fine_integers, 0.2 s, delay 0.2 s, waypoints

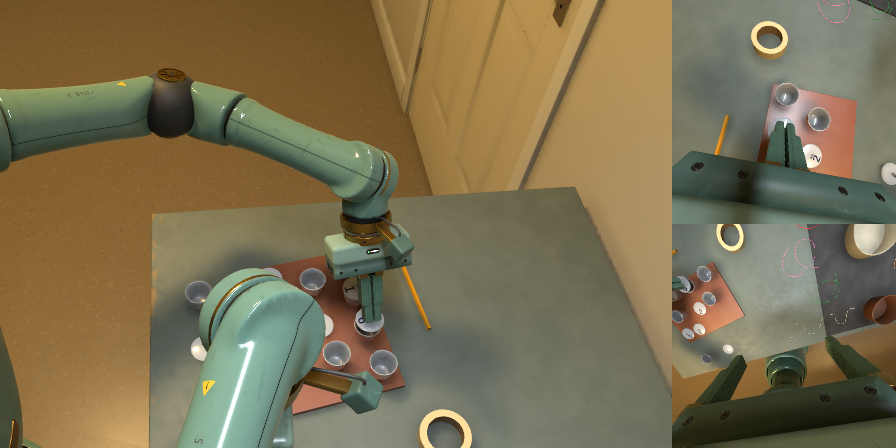R 466 -94 281, 0 0 -100, 0 -100 0, 110. L 624 163 76, 10 -49 -87, -98 -19 0, 2. Camera 463 -355 951, 11 61 -79, 99 -8 8
46554,-9364,28065,31416,2,-26,11000,62377,16289,7590,21259,-17477,5691,197

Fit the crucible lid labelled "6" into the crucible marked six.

46566,-9324,28060,31419,-1,-15,11000,62327,16304,6898,21268,-17475,5703,0
